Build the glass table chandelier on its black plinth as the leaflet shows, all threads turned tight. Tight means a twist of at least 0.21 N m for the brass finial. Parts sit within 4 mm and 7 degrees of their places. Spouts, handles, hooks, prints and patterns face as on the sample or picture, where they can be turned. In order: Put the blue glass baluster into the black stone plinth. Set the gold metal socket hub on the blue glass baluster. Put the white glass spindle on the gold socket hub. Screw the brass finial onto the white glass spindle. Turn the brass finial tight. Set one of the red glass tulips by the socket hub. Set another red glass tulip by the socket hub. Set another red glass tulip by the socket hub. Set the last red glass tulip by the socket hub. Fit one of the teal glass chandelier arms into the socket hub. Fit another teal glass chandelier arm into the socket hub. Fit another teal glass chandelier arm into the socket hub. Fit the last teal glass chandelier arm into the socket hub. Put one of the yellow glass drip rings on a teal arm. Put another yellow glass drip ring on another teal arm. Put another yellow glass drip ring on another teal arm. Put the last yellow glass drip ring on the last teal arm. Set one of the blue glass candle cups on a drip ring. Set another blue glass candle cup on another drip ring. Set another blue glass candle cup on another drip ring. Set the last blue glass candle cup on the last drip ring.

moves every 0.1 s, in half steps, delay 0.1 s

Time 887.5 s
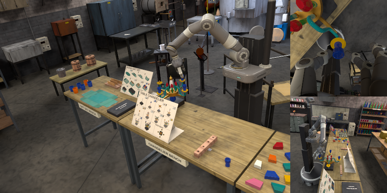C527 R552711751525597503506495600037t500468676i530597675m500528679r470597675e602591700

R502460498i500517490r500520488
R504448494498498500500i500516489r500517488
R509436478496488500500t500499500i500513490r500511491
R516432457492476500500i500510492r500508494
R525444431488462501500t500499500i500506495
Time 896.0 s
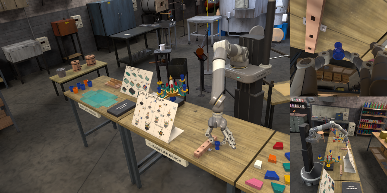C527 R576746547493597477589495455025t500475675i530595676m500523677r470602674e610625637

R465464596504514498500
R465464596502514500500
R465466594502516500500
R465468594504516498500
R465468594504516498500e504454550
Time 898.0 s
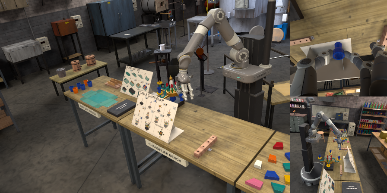C527 R536709653483598487547497412025t500475675i530595676m500523677r470602674e616581697

R466470592502516500500
R464472590500516500500
R464472590500514502500
R466474592502514502500
R466474590502516502500
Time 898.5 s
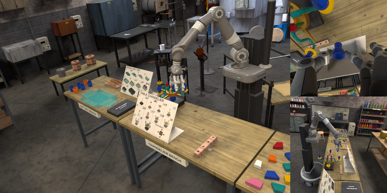C527 R525701682480598491533498406025t500475675i530595676m500523677r470602674e619579707

R466476588500516500500
R466478588500514500500
R466480588500514502500
R468480588500514502500
R470482586500514502500
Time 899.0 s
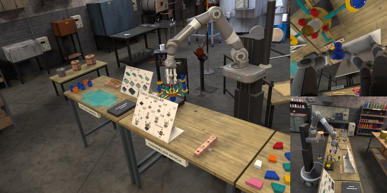C527 R517695704479597493521497402025t500475675i530595676m500523677r470602674e618579712

R468484584500514502500
R468486584500514502500
R468490584500514502500
R470492582500514502500
R470496582500514502500
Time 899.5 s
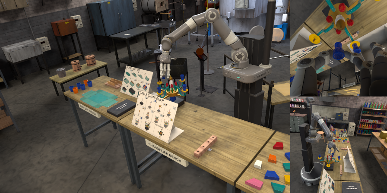C527 R508691728477597495507497400025t500475675i530595676m500523677r470602674e614583719

R470504580500512502500
R472512575500512504500
R473522571500512504500
R481538553500508502500
R488548537500506502500
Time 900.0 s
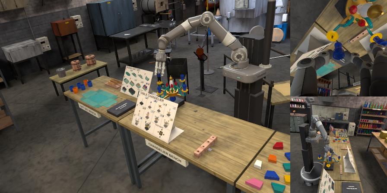C527 R500695749475597498496496400025t500475675i530595676m500523677r470602674e607589727

R493542518
R498528504
R502514498
hold
hold
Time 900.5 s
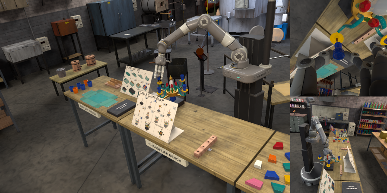C527 R499703752474597498494496400025t500475675i530595676m500523677r470602674e603594730

hold
R500500500
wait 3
R500500500
R502500502
R502502504500500498500
R504502506
R504506506
R502508504e496504494
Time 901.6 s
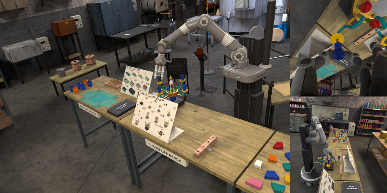C527 R499704753475597498494496400025t500475675i530595676m500523677r470602674e603594731

R500510500e494504492
R500510498e496504498
R502510498e496504502
R502510500
R500508500
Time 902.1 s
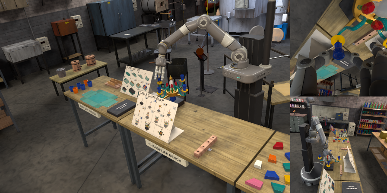C527 R500707753475597498494496400025t500475675i530595676m500523677r470602674e602595730

R500510500
R500510500
R500510500
R500510500
R500510500
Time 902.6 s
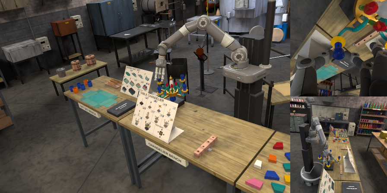C527 R499709754475597498494496400025t500475675i530595676m500523677r470602674e601596731

R502508500
R502508500
R502508500
R502508502
hold
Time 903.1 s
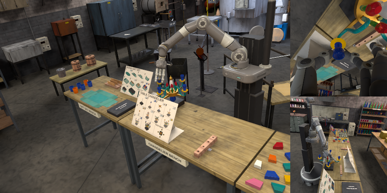C527 R500712754475597498494496400025t500475675i530595676m500523677r470602674e600597731

hold
hold
Rt500518493m500473489r500505497
R500498500t500506498m500490497r500502499
Rt500499500m500501500r500501500
R500496500t500498500m500502500
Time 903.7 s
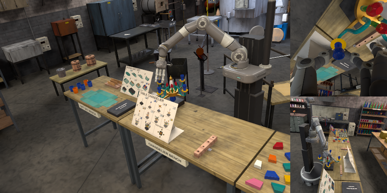C527 R500712754475597498494496400027t500474675i530595676m500524677r470603673e600597731

Rt500497500m500503500
R500494500t500496500m500503500r500498501
R500486500t500492500i500515492m500507500r500511493
R502476500i500517491r500517489
R502462498i500517490m500505501
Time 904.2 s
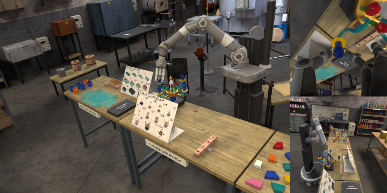C527 R500710754475597498494496400039t500468675i530602673m500530677r470607671e601596731

R500448500i500514490r500511491
R502430504t500499501i500512491r500509493
R506416510i500510492m500501500r500508493
R524416531i500506495r500505496
R541428554i500503497r500503497
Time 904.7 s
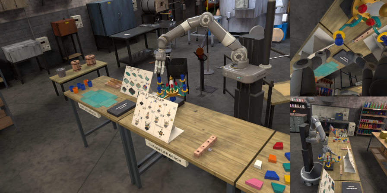C527 R501692755474597498494497400046t500464676i530623659m500534678r470623659e606591729

R552448574
R556468581
R560482585i500503497r500504496
R562490585i500504496
R562492587
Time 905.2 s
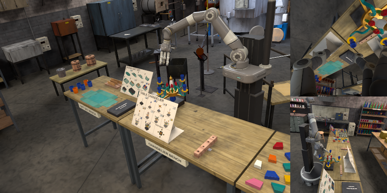C527 R518681779474597498494496400046t500464676i530622660m500534678r470621660e619584736

R560492587r500503497
R560492585i500503497r500503497
R562492585
R562492585
R560492583r500503497
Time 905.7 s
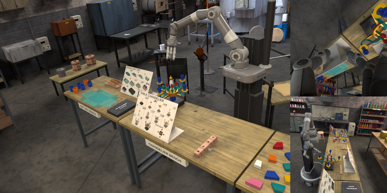C527 R535678803474597498494496400046t500464676i530621660m500534678r470621661e626584744

R552494576i500503497
R545496564
R532496542r500503497
R519496525i500503497
R508498510r500503497
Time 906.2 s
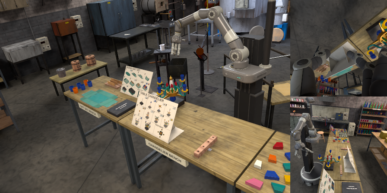C527 R546677818474597498494496400046t500464676i530620661m500534678r470619662e629585749

Ri500503497r500503497
R500500500i500503497r500506494
Ri500503497
Ri500503497
Ri500503497
Ri500504496
hold
Ri500506495
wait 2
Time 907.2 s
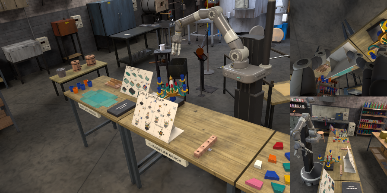C527 R546677819475597498494496400046t500464676i530617664m500534678r470619662e629585750

R500500500i500505496
Ri500505496
Ri500505496
Ri500505496
hold
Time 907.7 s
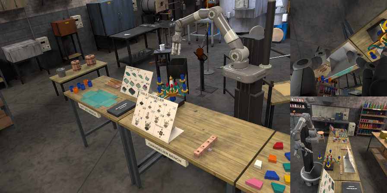C527 R546677819475597498494496400046t500464676i530622659m500534678r470619662e629585750

hold
hold
Ri500502498
hold
hold
hold
Ri500503497
done
